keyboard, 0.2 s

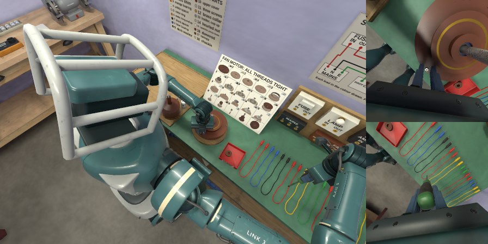R 440 656 154, 0 100 0, 94 0 35, 29. L 73 836 443, 0 100 0, 100 0 -6, 17. Base. Camera 928, -3 85 52, 100 3 0

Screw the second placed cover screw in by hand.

R> x28 L> q10 x10
